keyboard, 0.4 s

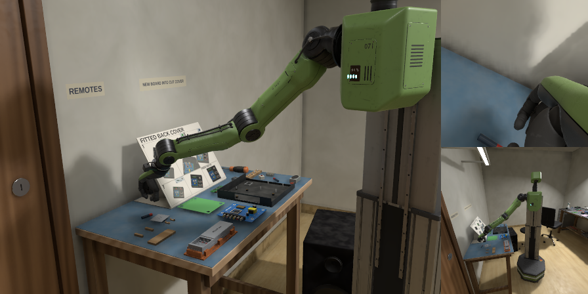R -270 471 1253, -1 100 1, -69 -1 72, 11, tips 17 27 105, 18 61 106, 6 44 73, -10 41 65. Base. Camera 534, -1 22 98, 100 3 0

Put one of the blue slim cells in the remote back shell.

> a10 s1 k1 l1 x8 thumb 0 4 -1
